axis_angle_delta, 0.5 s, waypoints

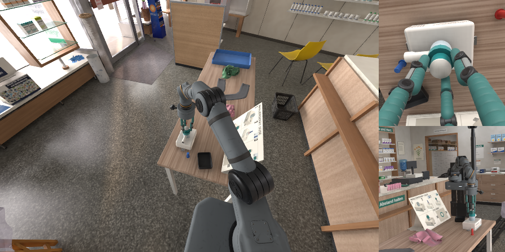R 558 375 136, 0 0 -100, 80 60 0, 43. Base. Camera 13 191 863, 61 18 -77, 29 -96 0

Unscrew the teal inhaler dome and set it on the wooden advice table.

position: 0.0 0.0 0.0; rotation: -0.06 0.06 -1.00 0.2; gripper: 2.1
base: 0.0 0.0 0.0
